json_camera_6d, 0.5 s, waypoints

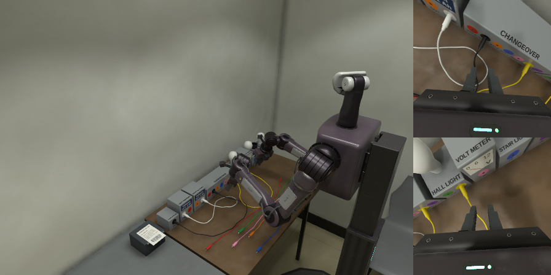R 304 157 1912, -26 71 65, 88 -10 47, 22. L 118 266 1710, -29 71 64, 27 -58 76, 22. Base. Camera 1132, -1 -88 -47
{"right": {"position": [0.304, 0.157, 1.912], "rotation": [-0.400, -0.695, 0.598, 0.878, -0.103, 0.467], "gripper": 0.022}, "left": {"position": [0.118, 0.266, 1.710], "rotation": [-0.919, -0.393, 0.025, 0.271, -0.585, 0.765], "gripper": 0.022}, "base": [0.000, 0.000, 0.000]}

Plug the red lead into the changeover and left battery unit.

{"right": {"position": [0.369, 0.172, 1.900], "rotation": [0.079, -0.739, 0.669, 0.996, 0.089, -0.019], "gripper": 0.022}, "left": {"position": [0.072, 0.346, 1.579], "rotation": [-0.903, -0.169, -0.395, -0.259, -0.520, 0.814], "gripper": 0.022}, "base": [0.000, 0.000, 0.000]}
